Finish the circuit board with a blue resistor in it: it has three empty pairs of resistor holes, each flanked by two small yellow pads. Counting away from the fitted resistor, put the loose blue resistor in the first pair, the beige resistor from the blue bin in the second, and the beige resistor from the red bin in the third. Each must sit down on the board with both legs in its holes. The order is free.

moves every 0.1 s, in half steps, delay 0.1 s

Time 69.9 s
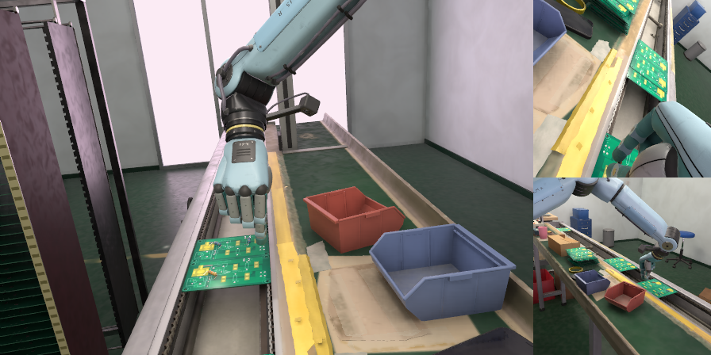C517 R493561378500600500491500400000t515539625i516556626m506544566r490541559l479540554e565460374

R503478499
hold
hold
hold
hold
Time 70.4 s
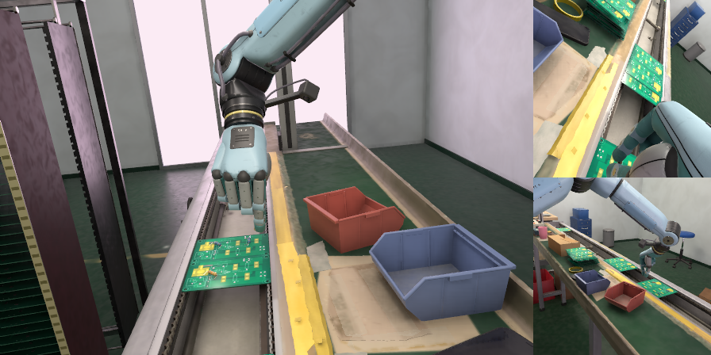C517 R493557378500600500491500400000t515539625i516556626m506544566r490541559l479540554e567458374

R495498502499498506500
R489500504499494513500
R481502509499488522500
R475504511499484526500
R470504513498482532500
R465506513497482536500
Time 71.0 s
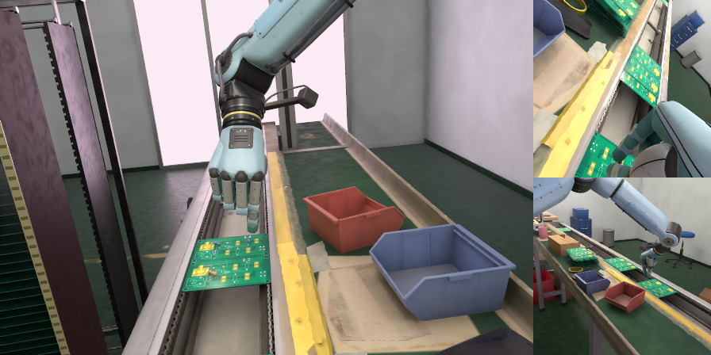C517 R489558379490600499497499400000t515539625i516556626m506544566r490541559l479540554e566458376

R463506514497480536500
R463508514497480536500
R464508516498480539500
R465508515498480539500
R465506515497480536500
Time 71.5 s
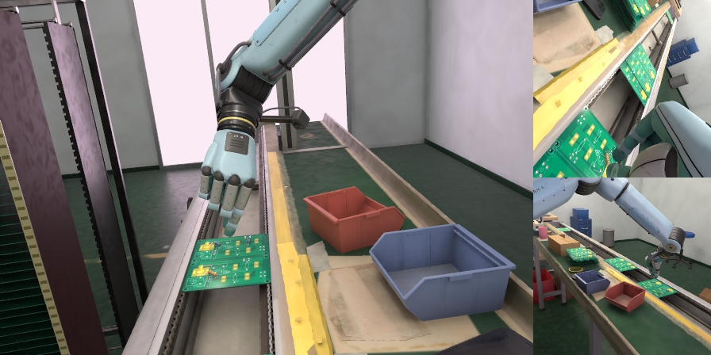C517 R480560382466594493512497401000t515539625i516556626m506544566r490541559l479540554e565460381

R467506514497482534500
R473506512498486528500
R479504508498488523500
R487500505
hold
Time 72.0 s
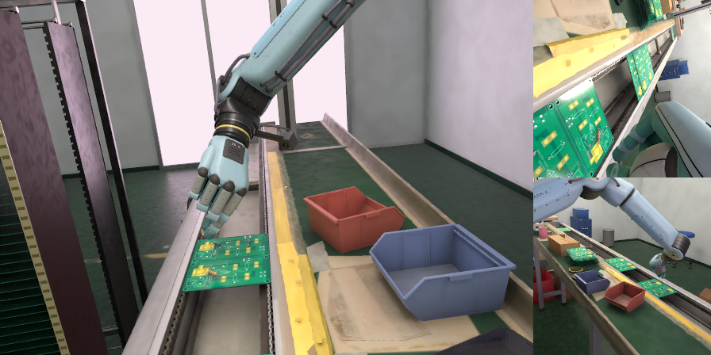C517 R473561384447583486525500403000t515539625i516556626m506544566r490541559l479540554e562463387

R500498500
hold
hold
R503496499496506500500
R504494500494514499500
R507492499487524499500
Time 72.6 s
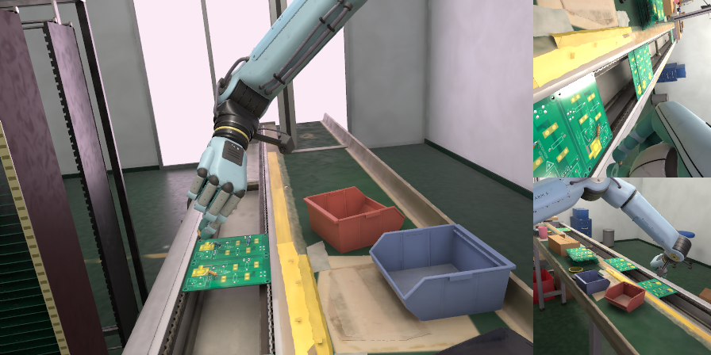C517 R472561384445582485525499403000t515539625i516556626m506544566r490541559l479540554e562464388

R507490499483532499500
R509490500481536498500
R508490502479540497500
R509490500479540497500
R509488500477542498500
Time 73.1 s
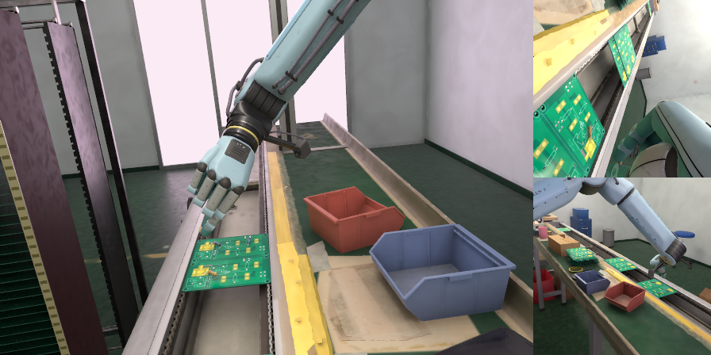C517 R473560384443581488504488401000t515539625i516556626m506544566r490541559l479540554e564459389

R509490500477542498500
R509488500477542498500
R507490499479540497500
R508488497479540497500
R507488499479542497500
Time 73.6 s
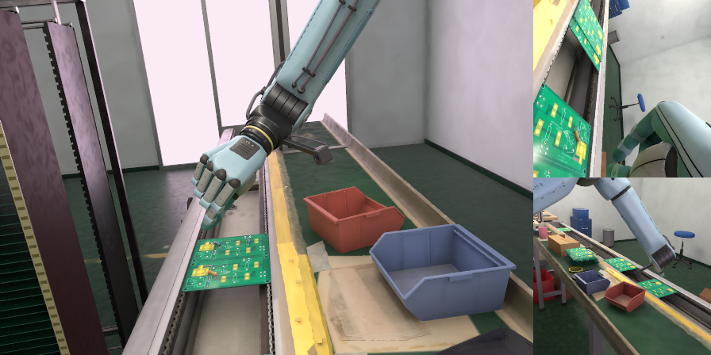C517 R474558385442581492474472408000t515539625i516556626m506544566r490541559l479540554e568453390

R509490500478542499500e513480486
R507490499478542499500
R509490500478542499500
R507490499478542496500
R507490499478540496500
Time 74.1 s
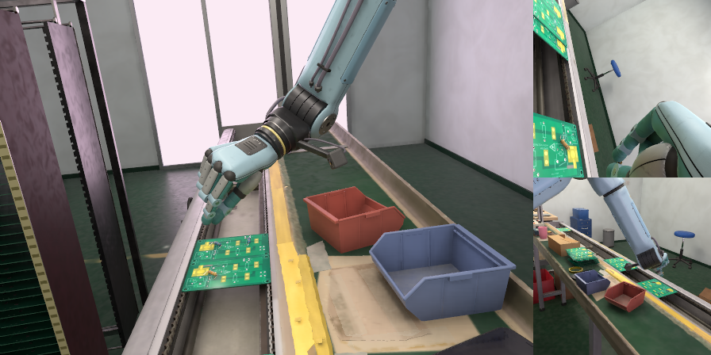C517 R475557385441581497447459425000t515539625i516556626m506544566r490541559l479540554e570449388

R507492499477540498500
R506496501477540498500
R504498500476540500500
R503500499474540499500
R503500499474540499500
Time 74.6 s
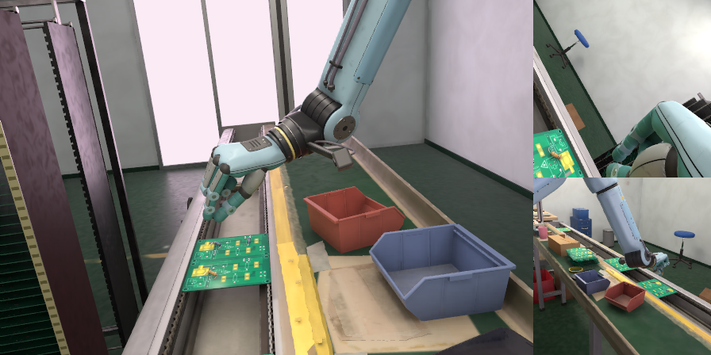C517 R476556385443582500428450452000t515539625i516556626m506544566r490541559l479540554e572447385

R503500499474540499500
R503500499475540497500
R503500499475540497500e504500467
R503500499474540499500
R503500499476540500500
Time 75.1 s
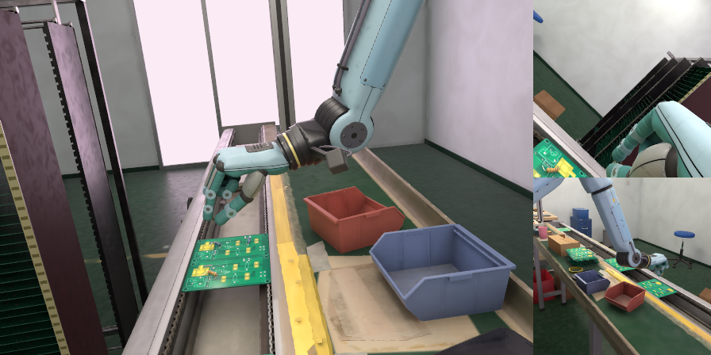C517 R476556385444583500418445485000t515539625i516556626m506544566r490541559l479540554e573446381

R503502499474540499500
R503502499475540497500
R503502499474540499500m500501500
R503500499474540499500
R503500499474540499500
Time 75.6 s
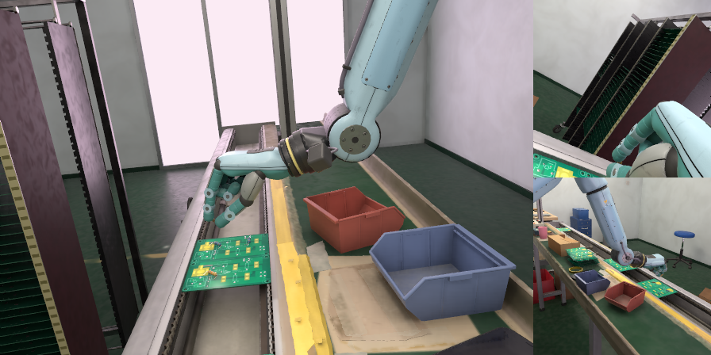C517 R476557385446584500418447520000t515539625i516556626m506544566r490541559l479540554e574447375

R502500501477540498500
R500500500478538496500
R500502500479536493500
R497504501483532485500
R494506499487526476500
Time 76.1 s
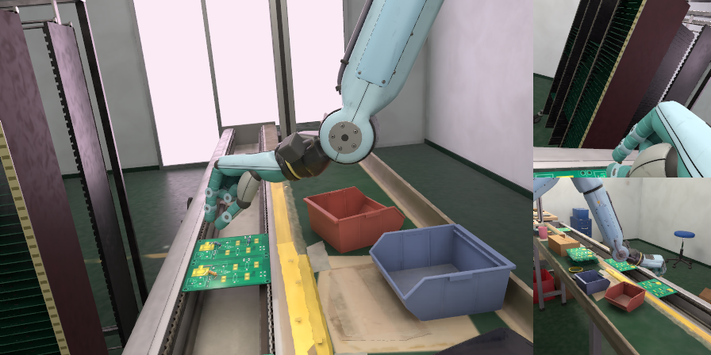C517 R476558385448585500427455551000t515539625i516556626m506545566r490541559l479540554e575447369

R491510500492520465500e512510441
R487510499495516463500t500508498e513526414
R489506495496512465500t501509497i502492497m500500499r500501499l500501499e510532416
R487502490497506472500t501510496i502490496m500500498r500501498e503528446
R486500491497504477500t500509497i501491497l500501498e491512500
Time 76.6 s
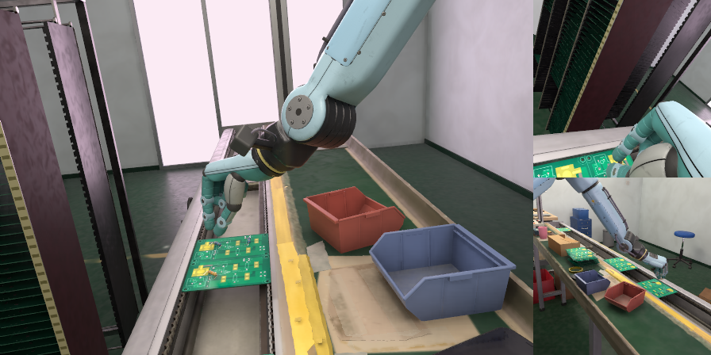C517 R475561386468595502428475565000t515539625i516556626m506545566r490542559l479541553e577450357

R487504494497504477500t500507498i500493498l500500499e480498553
R489508499497508472500m500500501
R491508500496508465500r500500501l500500501
R492506498496508465500t500508497i501492497
R494504499496506472500t501509497i502491497m500500499r500500499l501500500
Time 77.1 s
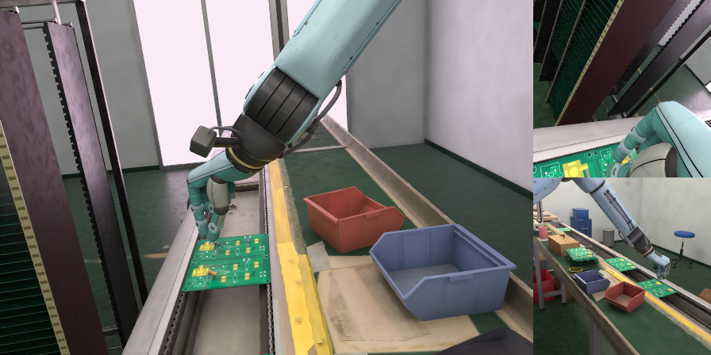C517 R472563384487599502428489568000t515539625i516557626m507545565r490542558l478541552e573451366

R499502497498504481500t501511496i502489496
R500500500t501509497i502491497m500500498r500501498l500500499
Rt500507498i501493498m500500499
Rm500500501r500500501l500500501
hold
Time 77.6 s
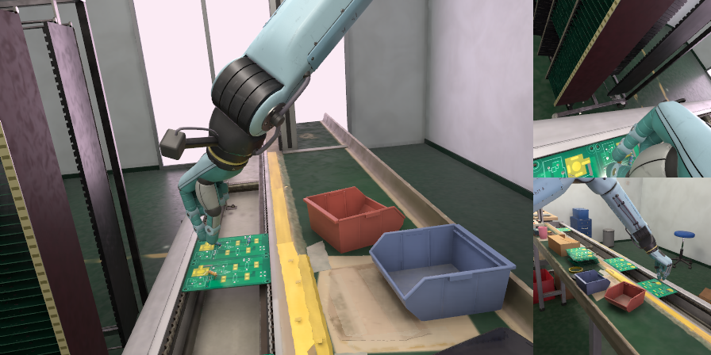C517 R472564384500600500429500571000t515539625i517557626m507545564r490543557l478541552e569454376

hold
R503516499
R503532499
R503540499
R502532501
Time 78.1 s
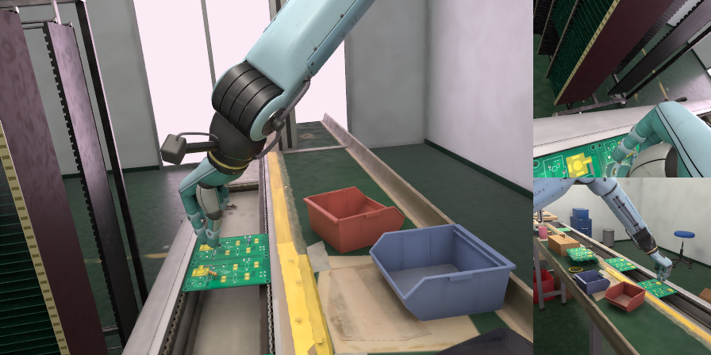C517 R472566384500600500429500571000t515539625i516556626m507545565r490542558l478541553e568455376

R502522501
R502514501
hold
R503502499
hold
